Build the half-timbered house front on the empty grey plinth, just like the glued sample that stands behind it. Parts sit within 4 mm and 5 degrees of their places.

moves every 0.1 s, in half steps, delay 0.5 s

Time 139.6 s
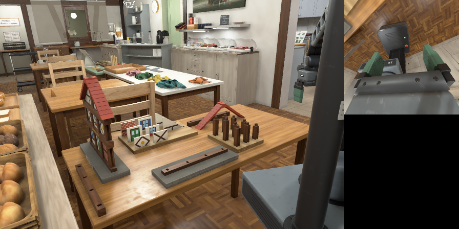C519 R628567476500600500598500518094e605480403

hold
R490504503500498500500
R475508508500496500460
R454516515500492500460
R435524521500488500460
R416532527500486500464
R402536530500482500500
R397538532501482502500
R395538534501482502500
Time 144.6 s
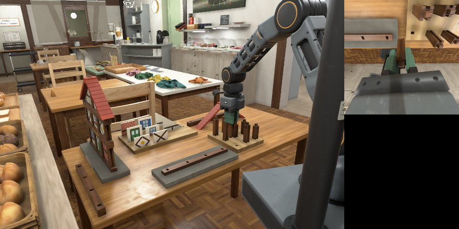C519 R554592487500600500570500571020e583491425

R405500436498444501500
R405500434501444502500
R405500434501442502500
R405500434498442501500
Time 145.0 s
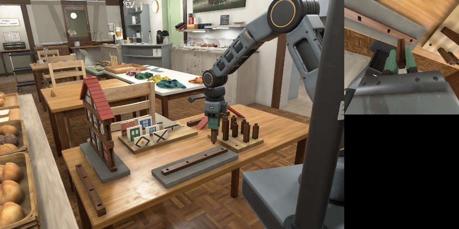C519 R534592473501600500534500594020e576490419

R409504439498446501500
R422514450500454500500
R443522462501466502500
R468524479499482503500
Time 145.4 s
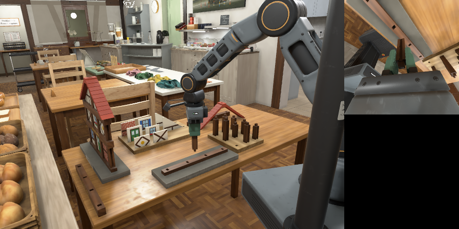C519 R514592459501600500492500600020e567492415

R487518494500494500500
R497512499500498500500
hold
R500502500
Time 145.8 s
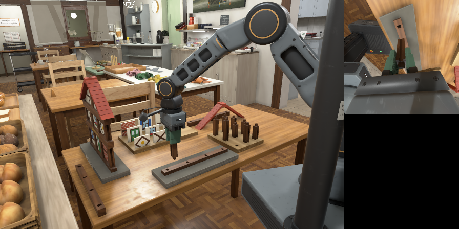C519 R495593446501600500454500589020e557496411

hold
hold
hold
hold
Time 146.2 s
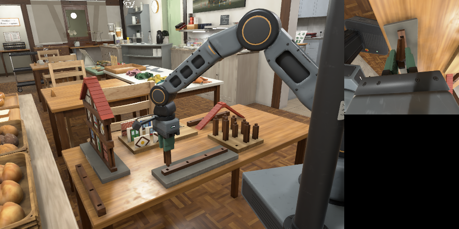C519 R490597443501600500446500584020e553499411

R499504503
R499508503
R498510501
R500508500
R500508500
R500510500
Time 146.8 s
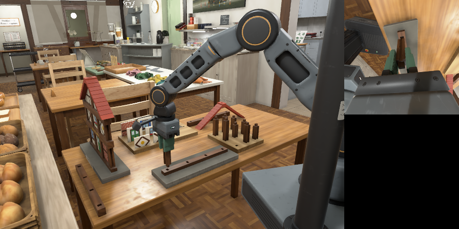C519 R490597443500600500446500584020e553499411

R500510500
R500510500
R500508500
R500510500
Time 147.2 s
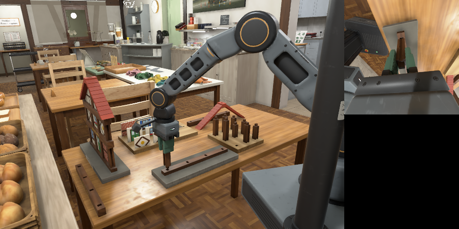C519 R490599443500600500446500584020e552500412

R500510500
R500508500
R500504500
R500502500
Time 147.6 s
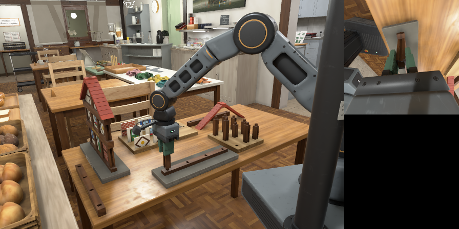C519 R490601443500600500446500584020e551501412

hold
hold
R500500500500500500516
hold
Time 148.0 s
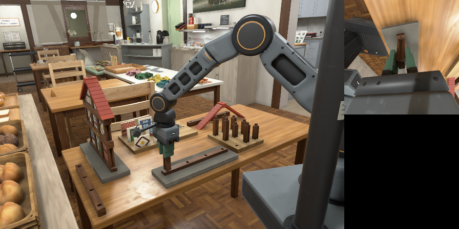C519 R490603443500600500446500584020e551502413

hold
hold
hold
hold
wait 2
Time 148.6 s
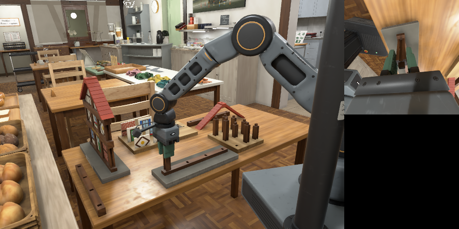C519 R490603443500600500446500584028e551502413

R500480500
R503458501
R506436504500504500500
R510428511500508500500
R520438529500516500500
R535458548500526500504
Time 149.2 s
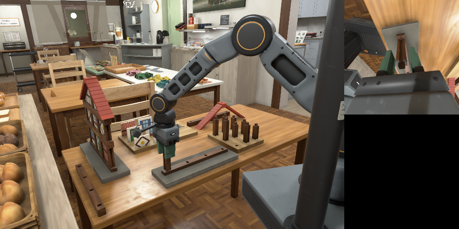C519 R490603443501600500446500584036e551502413

R551482572500538500500
R562498587500548500500
R568506600500554500500
R572506603500556500500
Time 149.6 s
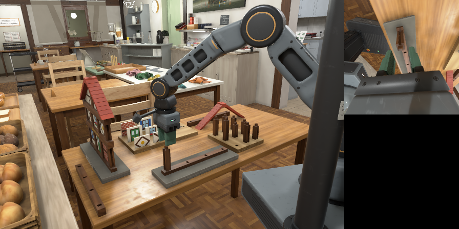C519 R491590445500600500450500587036e556497411

R572506603500558500500
R574508604500558500500
R573508602500558500500
R574508604501558497500
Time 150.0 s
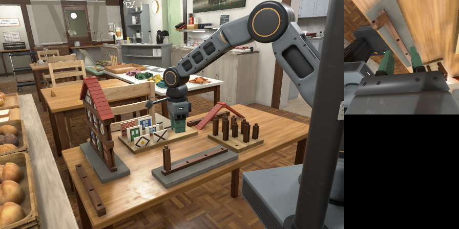C519 R503586462500600500479500598040e562495415

R572506605501556497500
R572506605500558500500
R572506603500558500500
R572508603502556499500
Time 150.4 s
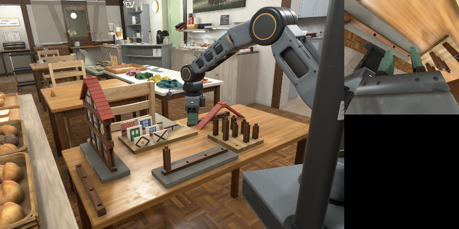C519 R518588484500600499521501598040e567497425

R563514589502548499500
R547520567502538499500
R528520541502524499500
R513518519500510500500
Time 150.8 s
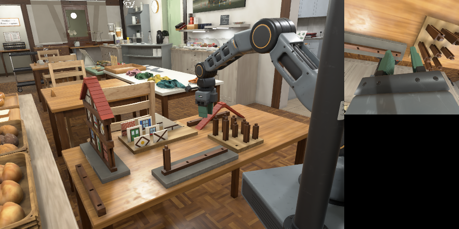C519 R534589506500600499561501580040e571504437

R504512505
R501508502
R498504501
hold
